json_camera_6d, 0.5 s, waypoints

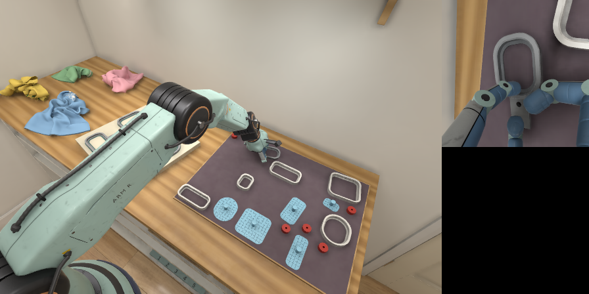R 185 12 976, 43 36 83, -72 70 7, 10, tips 0 0 146, 17 10 108, -16 10 108. Base. Camera 1551, 4 -69 -72
{"arm": {"position": [0.185, 0.012, 0.976], "rotation": [0.552, 0.622, -0.555, -0.715, 0.696, 0.067], "gripper": 0.010, "thumb": [0.000, 0.000, 0.146], "index": [0.017, 0.010, 0.108], "middle": [-0.016, 0.010, 0.108]}, "base": [0.000, 0.000, 0.000]}

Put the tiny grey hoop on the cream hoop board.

{"arm": {"position": [0.180, 0.006, 0.973], "rotation": [0.553, 0.621, -0.556, -0.716, 0.695, 0.066], "gripper": 0.010, "thumb": [0.000, 0.000, 0.146], "index": [0.017, 0.010, 0.108], "middle": [-0.016, 0.010, 0.108]}, "base": [0.000, 0.000, 0.000]}
